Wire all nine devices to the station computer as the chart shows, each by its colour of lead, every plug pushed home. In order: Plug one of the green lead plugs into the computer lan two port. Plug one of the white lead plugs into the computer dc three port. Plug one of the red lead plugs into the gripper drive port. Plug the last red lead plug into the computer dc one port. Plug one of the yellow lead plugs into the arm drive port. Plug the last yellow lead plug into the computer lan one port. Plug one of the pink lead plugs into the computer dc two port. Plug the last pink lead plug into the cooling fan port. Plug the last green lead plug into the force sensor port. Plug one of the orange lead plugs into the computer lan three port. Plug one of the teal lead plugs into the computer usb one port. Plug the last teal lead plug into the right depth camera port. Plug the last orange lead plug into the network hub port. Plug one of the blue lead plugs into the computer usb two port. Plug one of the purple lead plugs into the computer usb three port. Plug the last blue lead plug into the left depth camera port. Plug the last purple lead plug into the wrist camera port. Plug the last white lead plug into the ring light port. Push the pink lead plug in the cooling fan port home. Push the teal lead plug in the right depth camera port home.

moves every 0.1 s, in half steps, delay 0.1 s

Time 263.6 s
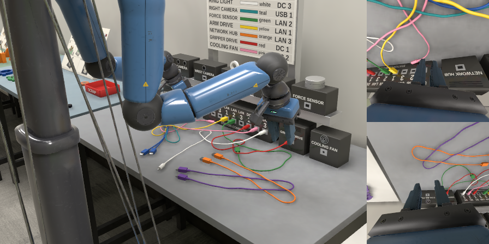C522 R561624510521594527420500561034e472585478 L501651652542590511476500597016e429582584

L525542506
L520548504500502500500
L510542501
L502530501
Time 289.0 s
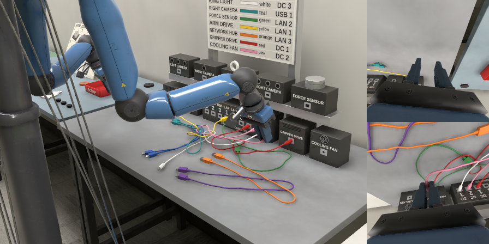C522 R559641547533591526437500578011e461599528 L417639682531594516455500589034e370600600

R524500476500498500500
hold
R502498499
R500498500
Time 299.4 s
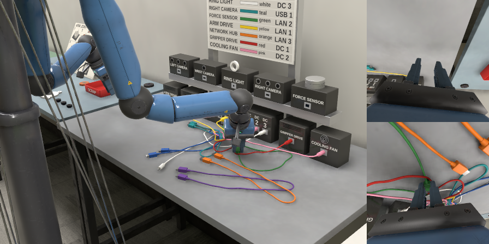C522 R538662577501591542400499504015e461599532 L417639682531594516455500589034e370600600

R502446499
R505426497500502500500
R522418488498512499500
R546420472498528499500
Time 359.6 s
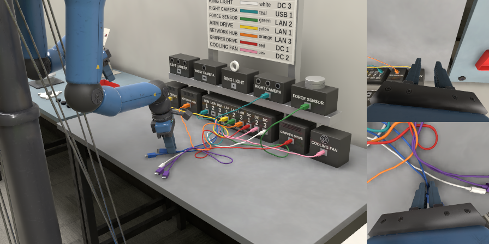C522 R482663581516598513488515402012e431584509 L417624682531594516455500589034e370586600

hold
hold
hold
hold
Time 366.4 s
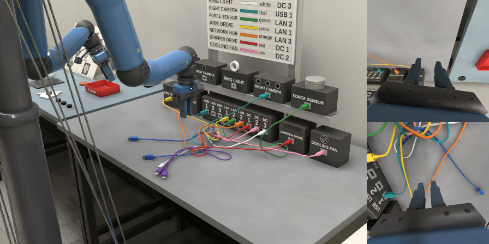C522 R500648624497600503425500433018e461580555 L417624682531594516455500589034e370586600

R524496497495506494500
hold
hold
hold
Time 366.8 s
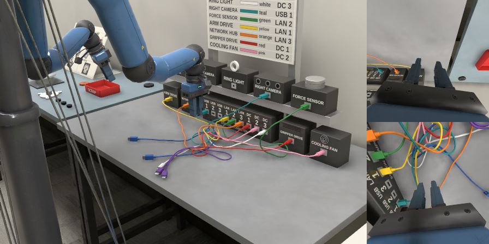C522 R504647624500600500423500436018e462580557 L417624682531594516455500589034e370586600

hold
R512498489
R525496474
R534496464
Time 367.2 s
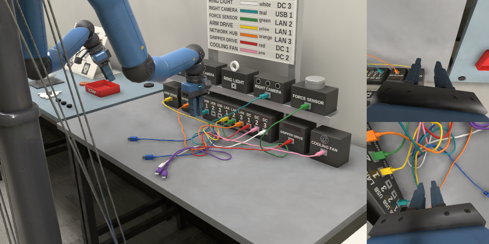C522 R506647622500600500423500436018e462580555 L417624682531594516455500589034e370586600

R535496458
R532494464
R525496472
R515498486
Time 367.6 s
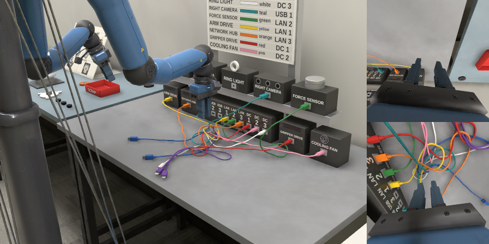C522 R513646614500600501423500436018e463581552 L417624682531594516455500589034e370586600

hold
hold
hold
hold
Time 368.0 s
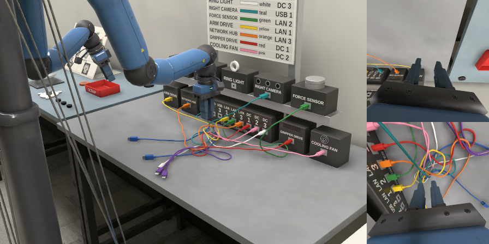C522 R514646613500600500423500436018e463581552 L417624682531594516455500589034e370586600

R480502502501494502516
R456504508505486506500
R428506510507478511500
R407508512511472514500
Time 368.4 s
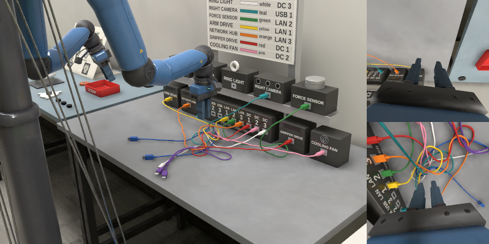C522 R508646614497600503428499430018e460582549 L417624682531594516455500589034e370586600

R393510510510468516500
R386508505509466517500
R382506502511464520500
R383506500511464520500
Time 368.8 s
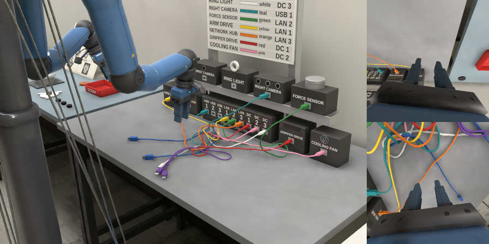C522 R484648616483598507448498415034e452585542 L417624682531594516455500589034e370586600

R385504495509464519500
R386500491509462519500
R391500488509464519500
R400500485507468519500
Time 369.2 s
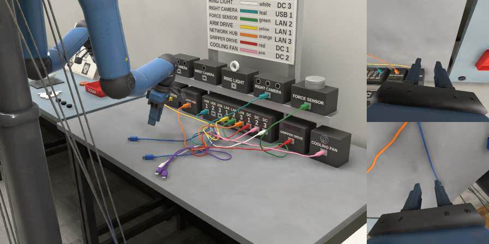C522 R458649615468594507474499403034e446586536 L417624682531594516455500589034e370586600

R425498486504476514500
R451498489503484509500
R476498495502492507500
hold
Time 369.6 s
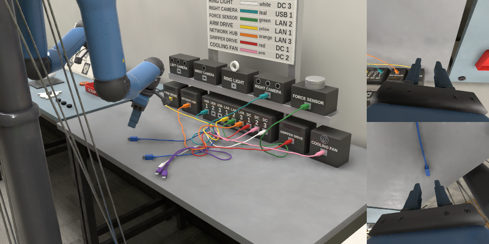C522 R443649612458591504491500400034e445586533 L417624682531594516455500589034e370586600

hold
R500500500500500500478
hold
hold
hold
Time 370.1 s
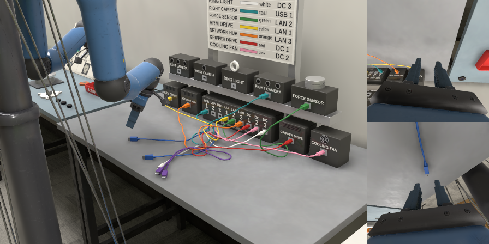C522 R443649612458591504491500400034e445586534 L417624682531594516455500589034e370586600

hold
hold
R500500500498498499500
R503510497492498491500
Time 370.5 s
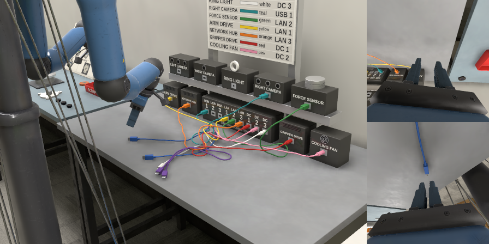C522 R443649612458591504491500400012e445586534 L417624682531594516455500589034e370586600

R507522492483496480500
R514530489474494467500
R521530492471494458500
R528522496470496453500
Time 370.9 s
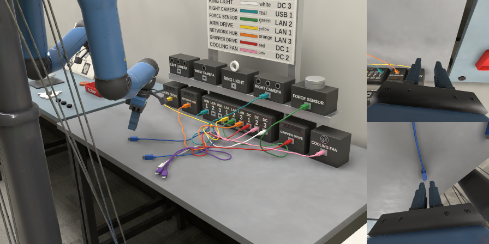C522 R446654610476596488493486401012e445586541 L417624682531594516455500589034e370586600

R533516502473496452500
R526520504480498463500
R518526503489498474500
R510526503494498486500
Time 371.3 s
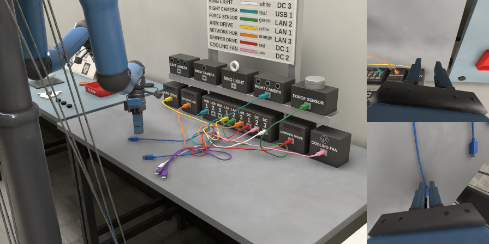C522 R452659610506595470489471405012e444583551 L417624682531594516455500589034e370586600

R502524501
R500514500
hold
hold
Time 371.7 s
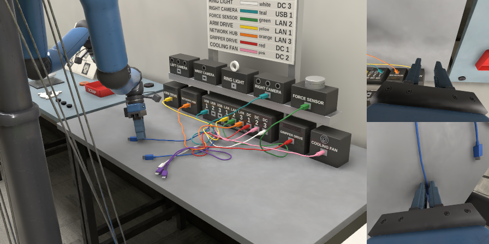C522 R452663611510594469488470405012e444583553 L417624682531594516455500589034e370586600

hold
R501500498500500500488
hold
hold
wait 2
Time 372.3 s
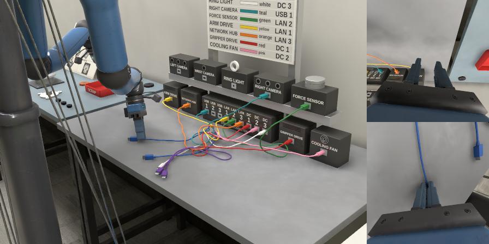C522 R452663610510594469488470405006e444583553 L417624682531594516455500589034e370586600

hold
R499492502504500499500
R501480502511500499500
R503480503520500498500
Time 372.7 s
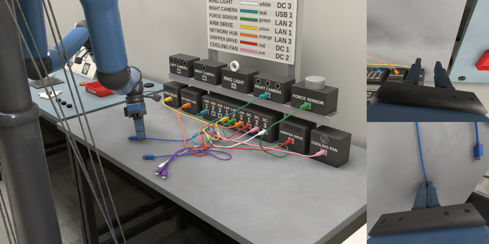C522 R453661611511596473488474404005e444584550 L417624682531594516455500589034e370586600

R503492505528500496500
R504500507535500496500
R504500507537500496500
R504500507537500496500
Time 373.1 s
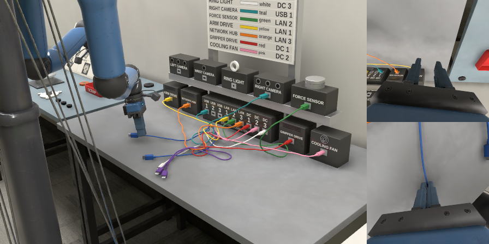C522 R453660612513599497487498401005e443586536 L417624682531594516455500589034e370586600

R506500508537500496500
R506500508535500494500
R504500507535500494500
R504498507537500496500
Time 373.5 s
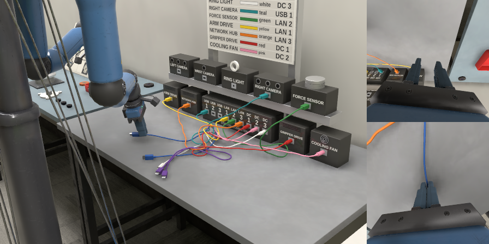C522 R454660614517596524488526404005e443586522 L417624682531594516455500589034e370586600

R506496508537500496500
R504496507537500494500
R505498506537500494500
R505496506537500496500
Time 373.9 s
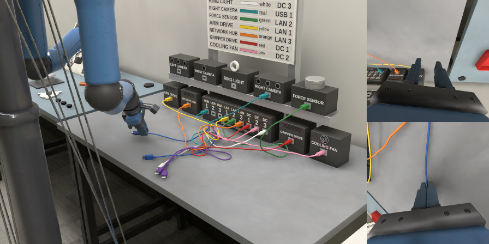C522 R456660616520585549489552415005e443585511 L417624682531594516455500589034e370586600

R507496506537500496500
R507494506537500494500
R505494506537502494500
R505500504531502495500
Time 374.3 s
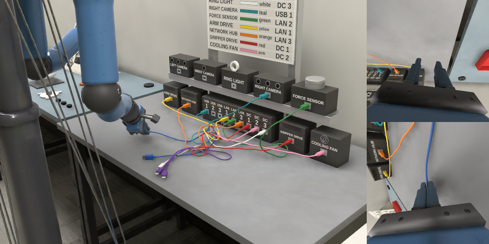C522 R457658617524567571491574433005e443584504 L417624682531594516455500589034e370586600

R503510503524500497500
R499514502515498500500
hold
hold
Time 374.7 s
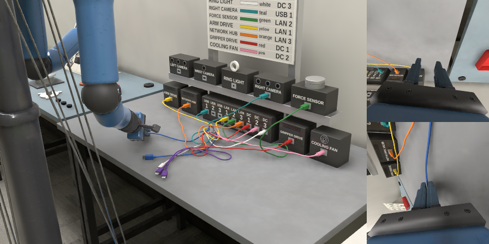C522 R457661618524558578492581442005e443584504 L417624682531594516455500589034e370586600

hold
R500500500501500498514
R500500500501500498513
hold
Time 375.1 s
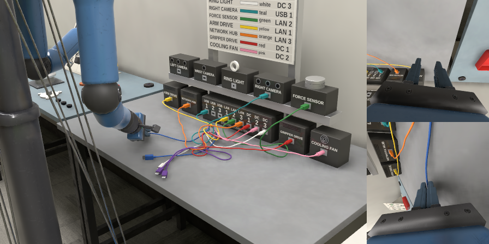C522 R457661618524557578493582443005e443584504 L417624682531594516455500589034e370586600

hold
hold
hold
R499498498
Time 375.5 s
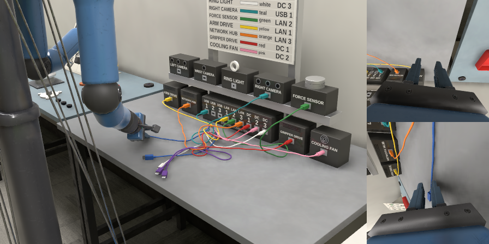C522 R457661618524557578493581442019e443584504 L417624682531594516455500589034e370586600

R496486484
R500474473498504501500
R531476472491518502500
R565486480483532501500
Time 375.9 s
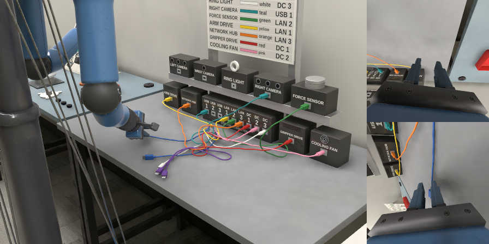C522 R460656613528560575489580440018e443582499 L417624682531594516455500589034e370586600

R578502484473538507500
R572516488463538512500
R545524495458528521500
R515524500455516530500
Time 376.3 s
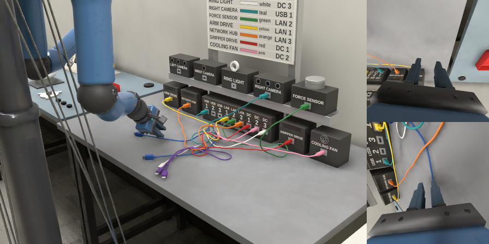C522 R474659610538579548465560428018e440584508 L417624682531594516455500589034e370586600

R481516507456502541500
R454506513460488549500
R438490519466476550500
R428476524474466553500
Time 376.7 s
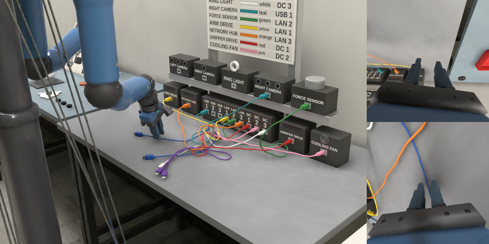C522 R465661613504597522458522412018e442586524 L417624682531594516455500589034e370586600

R425462526482460553500
R430450525489458551500
R444454519494466542500
R462464514497474530500
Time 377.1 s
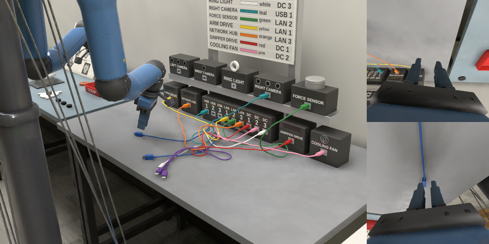C522 R450651618465593509481502402018e446586537 L417624682531594516455500589034e370586600

R481478507
R494492500499496504500
hold
hold
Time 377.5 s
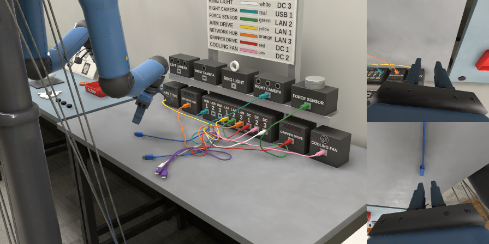C522 R448649618458591505487500401018e447586540 L417624682531594516455500589034e370586600

R502512499497508491500
R504526495494518477500
R502532492497526468500
R502532492499532460500
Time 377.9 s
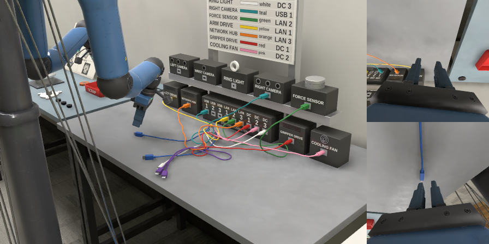C522 R448653618473596507475500403018e445586536 L417624682531594516455500589034e370586600

R502526499507532456500
R500520506512528460500
R496518513516522469500
R495518515515514477500
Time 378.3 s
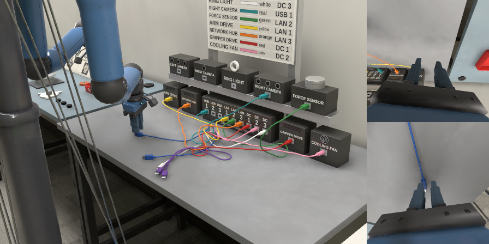C522 R448659619505598517457517411018e443586530 L417624682531594516455500589034e370586600

R497520510510506488500
R499518502
R500510500
R499504498500500500500
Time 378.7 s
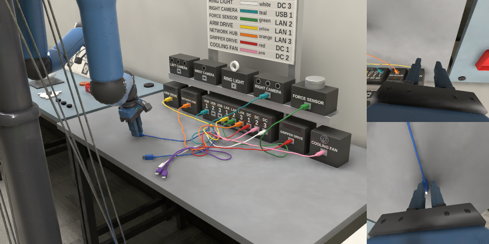C522 R448662620510597521456524413018e443586530 L417624682531594516455500589034e370586600

R497502495
R496502493
R495500488
R492500485
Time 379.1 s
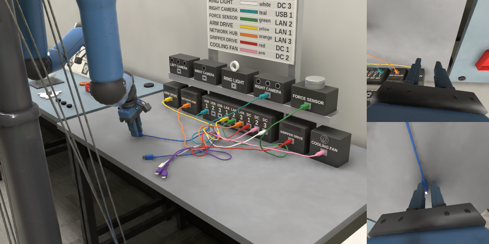C522 R447661619511597522456524414019e443587528 L417624682531594516455500589034e370586600

R493500483
R493502483
R492506485
R493506488
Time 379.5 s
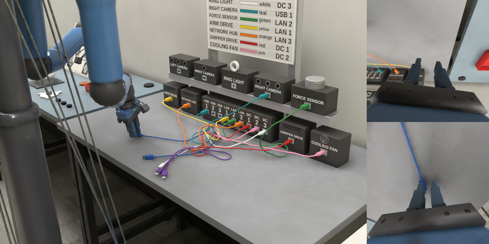C522 R446661616511597522456524414018e443586525 L417624682531594516455500589034e370586600

R495508490
R496508493
R496506493
hold
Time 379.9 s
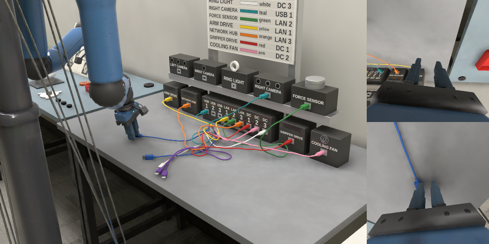C522 R445663614510597521456524413018e443586524 L417624682531594516455500589034e370586600

R499488496499500504500
R501474496497502510500
R504474499493502523500
R503476503491500537500
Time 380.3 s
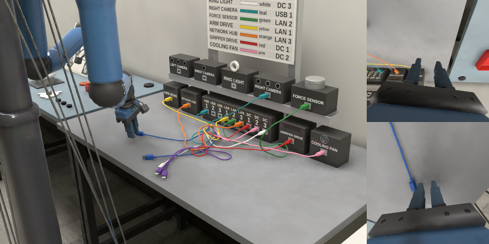C522 R445659613501598518453517413018e443586524 L417624682531594516455500589034e370586600

R502470513494498546500
R501462523500494548500
R503460526507492540500
R500466521507494527500
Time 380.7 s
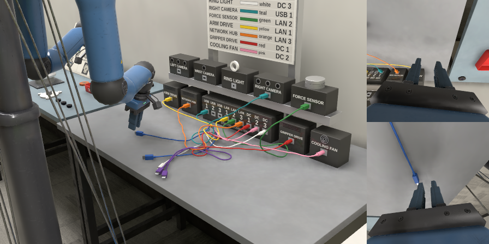C522 R446651618468593518454501411018e444586530 L417624682531594516455500589034e370586600

R498480512504496514500
hold
hold
R504508507495502503500
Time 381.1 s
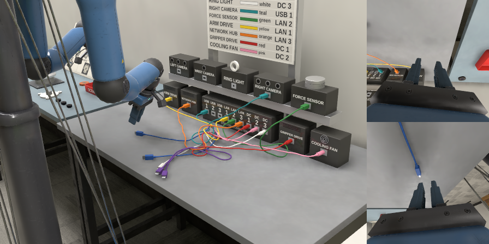C522 R445649619462591519455500410018e445586532 L417624682531594516455500589034e370586600

R508516515488504507500
R512522522480504511500
R515526527475504513500
R513524525471504514500
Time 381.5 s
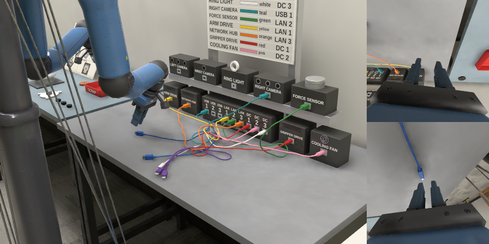C522 R448654624455589508454484413018e449585545 L417624682531594516455500589034e370586600

R511520520471504514500
R506520514473502513500
R504522507478502510500
R502520501
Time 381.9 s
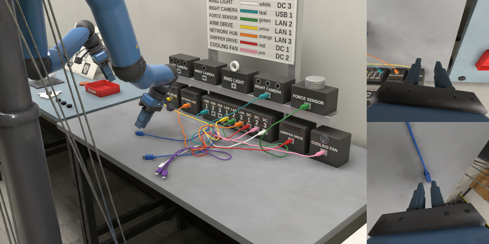C522 R449659627446584491454462420018e456578563 L417624682531594516455500589034e370586600

R501518498498500501500
R499512498
hold
R497500495
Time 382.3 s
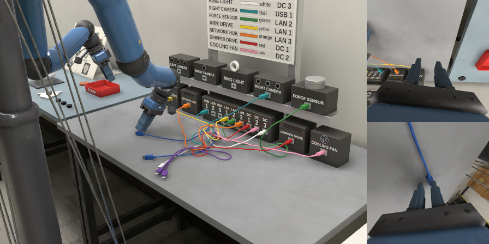C522 R450661627445583490455461420019e457577566 L417624682531594516455500589034e370586600

R495500490
R493500489
R493502488
R493502488
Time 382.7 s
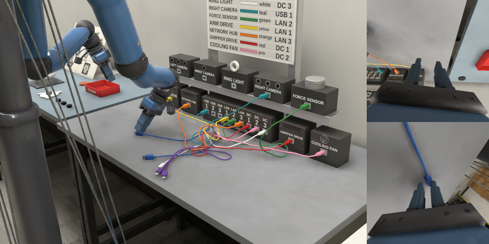C522 R449661625446583490455461420019e456578563 L417624682531594516455500589034e370586600

R493502489
R494504492
R496504493502500499500
R498504491515500492500
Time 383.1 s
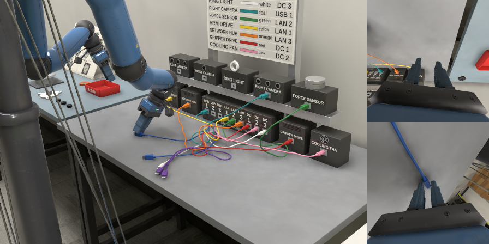C522 R447662623446584490455462420018e455580560 L417624682531594516455500589034e370586600

R501506490528500483500
R502506488533500481500
R503504490532500483500
R502504494530500484500
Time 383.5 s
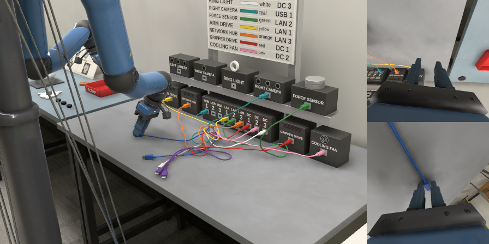C522 R448663621458590510451487414018e448585543 L417624682531594516455500589034e370586600

R501506496523500486500
R500504500512500493500
hold
hold
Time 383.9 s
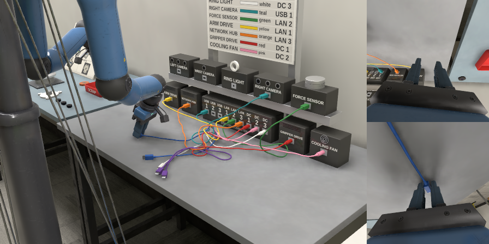C522 R448663620463591521451500413018e446586536 L417624682531594516455500589034e370586600

hold
R501482498500500500508 L508508480499506502500
R503464497499502502500 L517516457499514504500
R514458489491514510500 L526524433496524507500
